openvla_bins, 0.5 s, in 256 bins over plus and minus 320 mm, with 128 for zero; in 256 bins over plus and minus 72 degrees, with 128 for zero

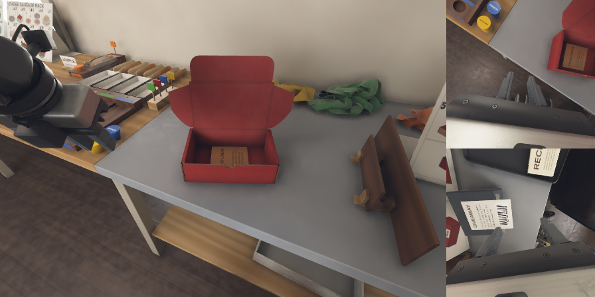R 555 145 217, 0 75 66, -6 66 -75, 80. L -215 -9 342, 2 41 91, 100 3 -4, 30. Base. Head 2 41. Camera 380, 0 -76 -66

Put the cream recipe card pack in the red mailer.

170 151 105 128 151 148 186 128 128 128 128 128 128 69 128 128 128 128 128
